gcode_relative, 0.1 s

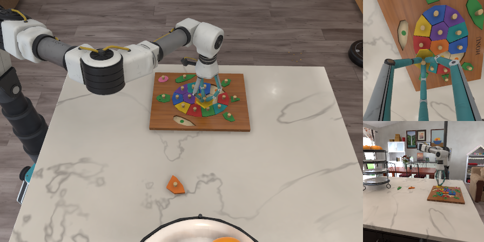R 264 -761 97, 0 0 -100, 92 -40 0, 8, tips 0 -10 198, 8 5 199, -9 5 198. Base. Camera -501 -992 1013, 55 24 -80, 39 -92 0

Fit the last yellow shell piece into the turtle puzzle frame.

G91 G1 X5.2 Y-0.7 Z0.0 A-0.4 B-0.1 C8.6 S14.4
